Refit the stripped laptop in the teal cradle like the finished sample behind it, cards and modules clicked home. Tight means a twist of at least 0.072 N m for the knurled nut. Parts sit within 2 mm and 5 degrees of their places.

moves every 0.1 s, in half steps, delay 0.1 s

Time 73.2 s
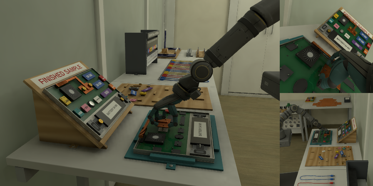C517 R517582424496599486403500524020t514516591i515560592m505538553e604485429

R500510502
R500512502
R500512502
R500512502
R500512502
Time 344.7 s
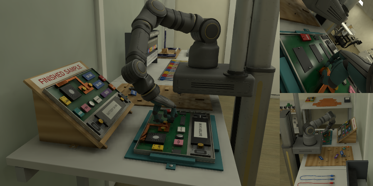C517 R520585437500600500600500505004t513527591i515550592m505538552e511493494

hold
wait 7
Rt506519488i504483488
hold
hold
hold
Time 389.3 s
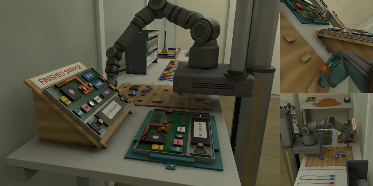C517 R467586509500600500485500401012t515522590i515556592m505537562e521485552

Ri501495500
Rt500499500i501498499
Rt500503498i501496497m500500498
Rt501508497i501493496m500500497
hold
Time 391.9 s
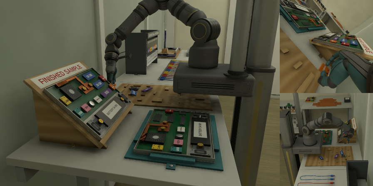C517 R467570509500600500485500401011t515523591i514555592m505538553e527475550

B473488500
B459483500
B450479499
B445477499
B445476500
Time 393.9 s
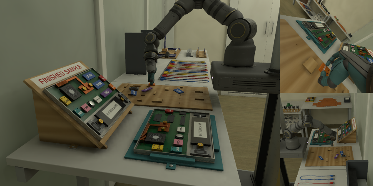C517 R514571509501600500484500401011t515523591i514555592m505538553e570472555

R584510348497510494500
R589510339497510494500
R589510341497510494500
R586510348497510494500
R574512371498508496500
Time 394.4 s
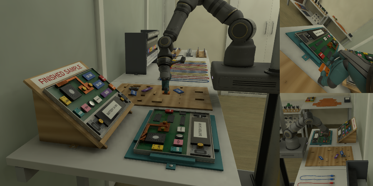C517 R529573480504600498478499403011t515523591i514555592m505538553e567469544

R561516395498508496500
R542526429
R525536457
R512536479
R505532491498500500500
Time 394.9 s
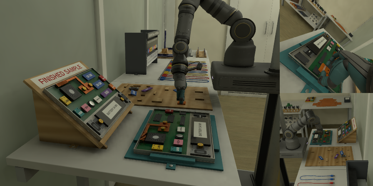C517 R539578462506600497473499404011t515523591i514555592m505538553e561473536

R502522498
hold
R500504502
hold
hold
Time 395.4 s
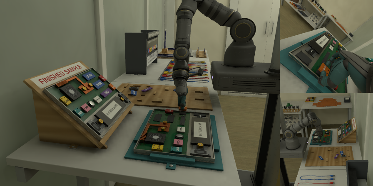C517 R539581462506600497474498404011t515523591i514555592m505538553e560476537

Rt499509497i502489495
hold
R500500502500496502500
R500504502500488504500
R502506502501486506500
hold
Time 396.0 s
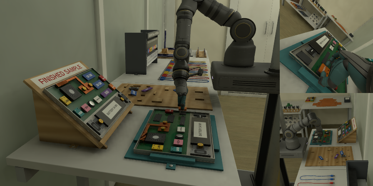C517 R539581462505600497476498403011t514522592i515554592m505538553e559476537

R500504502
R500506502
R500510502
R500512500
R500514500
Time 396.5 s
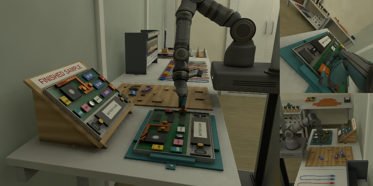C517 R540583462503600497480498402011t514522592i515554592m505538553e559478537

R498514500t501510495i502490495
R498512502
hold
R500498502
hold
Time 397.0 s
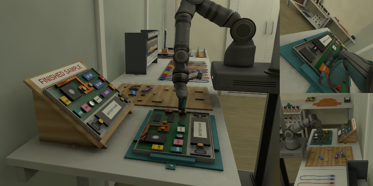C517 R539585462503600497480498402011t514523591i515554592m505538553e558479537

hold
hold
hold
hold
hold
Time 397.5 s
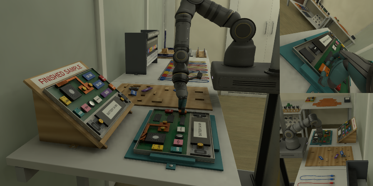C517 R539584462503600497480498402011t514522591i515554592m505538553e558479537

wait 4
R500498500498504500500
R500500502500508500500
R500500502500508500500
R500500502500506500500
hold
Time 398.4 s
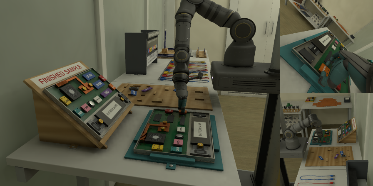C517 R540584462503600497477498403011t514522591i515554592m505538553e558479538

hold
hold
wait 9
R500504502t502512494i502488494
R500510502t502518491i503483490
R500516502t503519490i504481489
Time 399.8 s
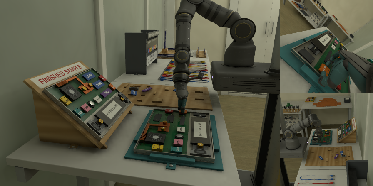C517 R540585462503600497476498403011t514523591i515554592m505538553e558479538

R502520502i503481488
R502526502
R502530502t502519491
hold
hold
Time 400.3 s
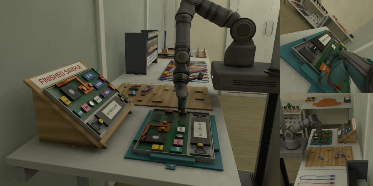C517 R539585462503600497476497403011t515523589i516555590m505538553e557480538

hold
hold
hold
hold
hold
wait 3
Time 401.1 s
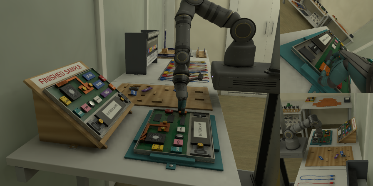C517 R539586462503600497476497403011t515523589i516556590m505538553e557480538

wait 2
R502516502t501516494i502482493
R502508500t500507498i500492498
R500500500t500499500i501500500
R500494500i501501500
R500492500t500497500i500502500
Ri500502500
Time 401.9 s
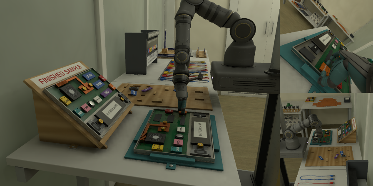C517 R540585462503600497476498403013t515522589i516557590m505538553e558480538

Ri500502501m500499503
R498494502t500499501i499502501m500500505
R496488500500500498500t499499501m500500505
R488474499502500496500m500500505
R476454503501504492500i499501501m500499504
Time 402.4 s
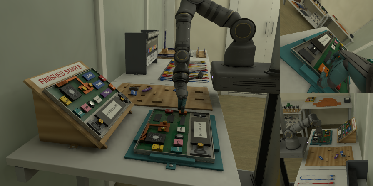C517 R539583462504600497476498403016t514519590i515559591m505537559e558478537

R463436508503510490500m500499503
R444428524504524485500m500500502
R429428546508538483500
R414440574512556483500
R406452597514572482500
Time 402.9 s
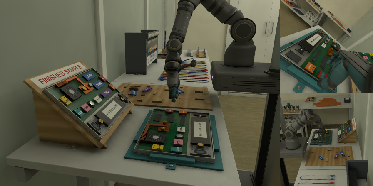C517 R529571467513599500460505408017t514519590i514560592m505537562e566466533

R404462617519584486500
R406470631519592492500
R417478640522596496500
R427484645522598502500
R444490649521598508500
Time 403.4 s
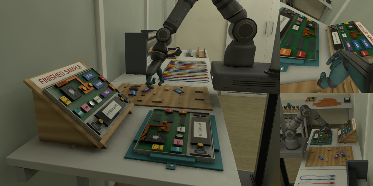C517 R513566491520598502417518447017t514519590i514560592m505537562e574459525

R457498654519598512500
R473504658516598516500
R483512661514598521500
R492514662513596523500
R497518659511594523500
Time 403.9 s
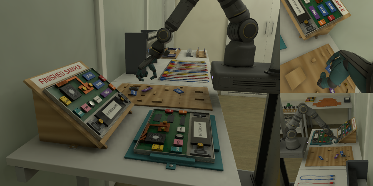C517 R507567520512599500401512509017t514519590i514560592m505537562e577457516

R502518645508584521500
R506518626506574517500
R506516596504556514500
R507512568501538510500
R505508542501522506500
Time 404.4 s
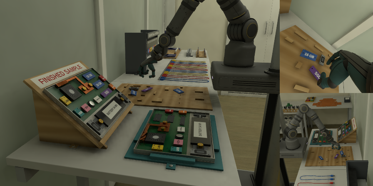C517 R507570542501600500415501552017t514519590i514560592m505537562e574461510

hold
hold
hold
hold
R500506500
R500516500
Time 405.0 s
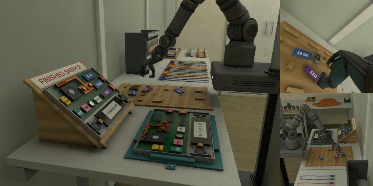C517 R507570545500600500417500556017t514519590i514560592m505537562e573461510

R500532500
R500546502
R500554502
R500558502500502500500
R500554502
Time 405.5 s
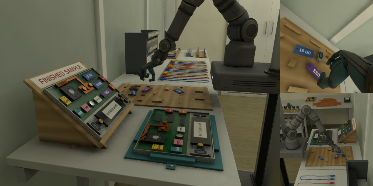C517 R507577545500600500417500556017t514519590i514560592m505537562e568465513

R500550500e470528521
R500540502e476524521
R500530502e482518518
R500518502e489512509
Re494506505
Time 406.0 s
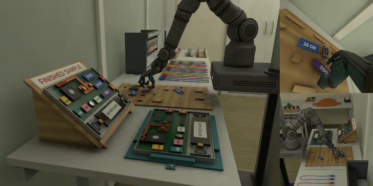C517 R507586545500600500418500557017t514519590i514560592m505537562e563470516

hold
hold
hold
Rt501505501i501495500
hold
Ri500495500
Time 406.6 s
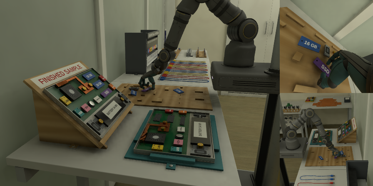C517 R507587545500600500418500557013t514521591i514557592m505537562e563470516

Rt500502500i500495500
Ri501495500
Rt500499499i501498499
Rt500501498i501497498m500500499
Rt500502498i500498498m500500497
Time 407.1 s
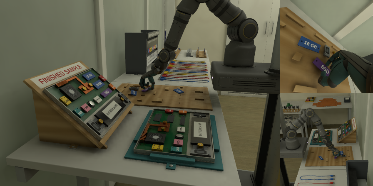C517 R507587545500600500418500557010t514522591i515553592m505537562e563470516

Rt500505499i500496499
Ri500495498m500500497
Rt501505498i501494498
Rt501506497i501493497m500500498
hold
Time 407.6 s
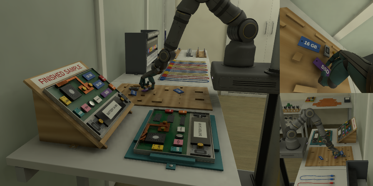C517 R507587545500600500418500557009t515523591i515553592m505537558e563470516

Rt500508497i501492497m500500498
hold
Rt501509497i502491496m500500498e499504490
Re499508472
Rt501510496i502490495m500500498e499514456
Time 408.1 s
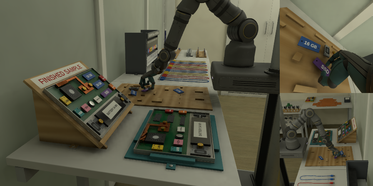C517 R507586545500600500418500557009t515523591i515553592m505537555e563470515

Re500516448
Re500520446
Rm500501499e500520448
Re501522454
R500500500e503520455
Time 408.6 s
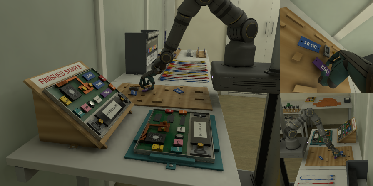C517 R507586545500600500418500557010t515523591i515553592m505538553e563473506

R500494500e506510467
R500484500502500498500
R502466496503500494500
R502452486503498490500
R508446463503496488500
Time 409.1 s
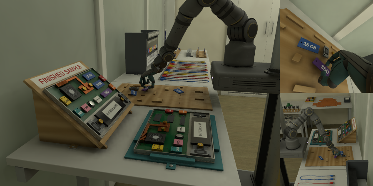C517 R508583544502600501418501557010t515523591i515553592m505538553e565472502

R517450436502492484500
R527464398504488481500
R538478367502484482500
R547490340500482482500
R551494325498480484500
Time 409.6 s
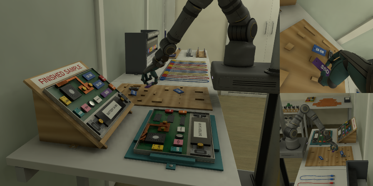C517 R513576525513599504414509551010t515523591i515553592m505538553e576466494

R554496317497480488500
R556498315497480490500
R558498313493480495500
R558498313492480499500
R560498312490480505500
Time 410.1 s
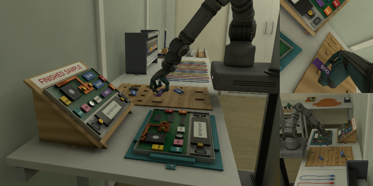C517 R523576490518598503409515539010t515523591i515553592m505538553e591466482

R560498314489478509500
R559498323489480513500
R556498333488480515500
R549502358488484517500
R540508385490486517500
